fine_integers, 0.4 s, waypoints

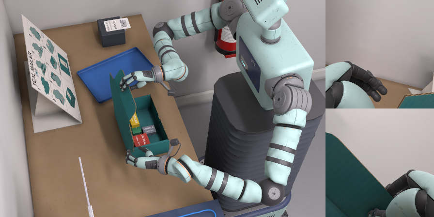R 565 -46 1054, 79 1 -61, 61 0 79, 0, tips 12 35 103, 17 45 105, 0 45 106. L 585 170 976, 18 -91 -37, -98 -19 -3, 28, tips 13 -19 105, 18 -60 105, 3 -60 105. Base. Camera 792 1074 2307, -20 -61 -77, -96 29 2
56489,-4559,105430,16675,16798,8362,0,1220,3546,10349,1665,4535,10459,50,4515,10552,58507,16985,97623,16355,-13860,11432,2842,1301,-1882,10466,1774,-5989,10535,338,-5979,10509,0,0,0

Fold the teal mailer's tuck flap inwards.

55427,-4629,103191,14496,14646,10385,0,1697,6161,8876,1649,2726,9572,446,3284,9776,58537,16976,97622,16362,-13859,11426,2882,1311,-1856,10470,1773,-5980,10499,340,-5950,10520,8,-5,-1
